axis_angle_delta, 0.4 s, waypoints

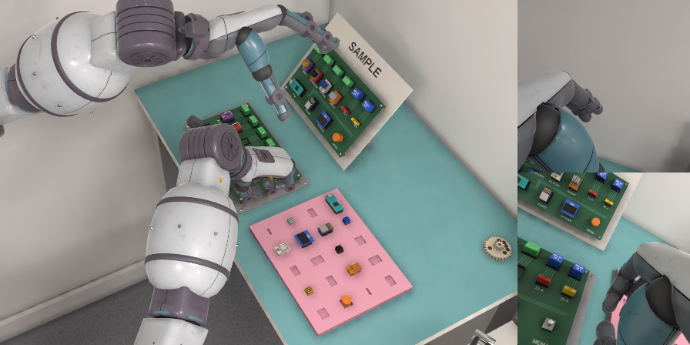R 738 -237 876, 4 4 -100, 86 -52 2, 4, tips 24 40 133, 27 75 135, 9 54 93. L 710 -326 1267, 21 -72 -66, -97 -10 -21, 119, tips 21 14 152, 30 -130 154, 6 -130 154. Base. Camera 35 -747 1988, 51 38 -77, 60 -80 0

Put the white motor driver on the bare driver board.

right position: -6.0 -8.2 -1.1; rotation: -0.92 0.35 -0.17 0.8; gripper: 0.4; thumb: 0.0 0.0 0.0; index: 0.0 0.0 0.0; middle: 0.0 0.0 0.0
left position: 0.0 0.0 -0.1; rotation: 0.57 0.68 0.45 0.1; thumb: 0.0 0.0 0.0; index: 0.0 0.0 0.0; middle: 0.0 0.0 0.0
base: 0.0 0.0 0.0
